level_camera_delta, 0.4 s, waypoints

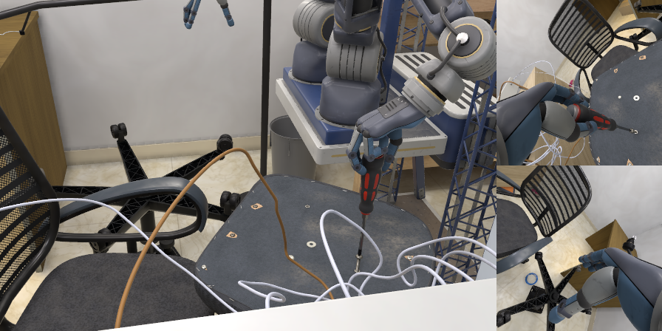R -89 337 1221, 0 100 0, -98 0 -18, 81, tips 13 -10 103, 18 89 104, 3 90 105, -11 90 102. L 193 408 689, -4 100 -2, 100 4 9, 21, tips 13 -20 104, 20 -53 105, 4 -54 105, -8 -36 47. Camera 1289, 0 51 86, 100 -1 0

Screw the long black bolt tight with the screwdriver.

R500500500500500500500 L502501501500608501485t500479493i499507498m501514493r500500500
